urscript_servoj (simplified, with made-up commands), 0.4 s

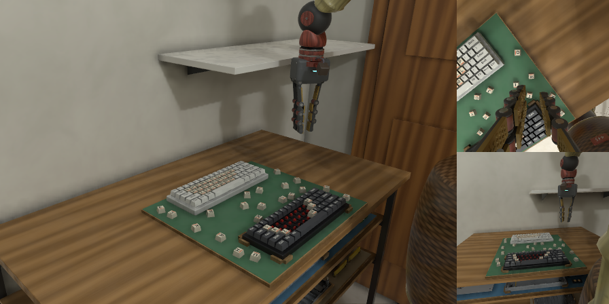R joints -13 5 33 101 0 42 36, 514 114 189, -1 0 -100, -40 -92 0, 22. Torso joints 222. Camera -173 912 512, 73 -57 -37, -61 -79 2
servoj([-0.2276, 0.0804, 0.5730, 1.7571, 0.0056, 0.7318, 0.6362])
rq_move(213)
set_torso([0.222])

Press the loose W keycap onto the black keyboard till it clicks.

servoj([-0.2289, 0.0768, 0.5722, 1.7545, 0.0054, 0.7395, 0.6377])
set_torso([0.180])
